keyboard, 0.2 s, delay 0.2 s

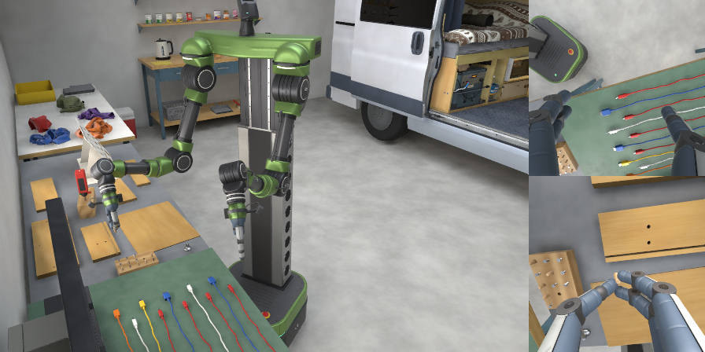R -614 918 1466, 0 100 0, -49 0 87, 0, tips 0 -7 145, 12 9 146, -12 3 144. L -87 807 1177, 5 100 1, 12 1 -99, 125, tips 0 72 145, 12 -70 147, -12 -71 146. Base. Camera 1045, 0 43 90, 100 1 0

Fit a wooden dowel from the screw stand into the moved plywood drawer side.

B -6 -34 0.0
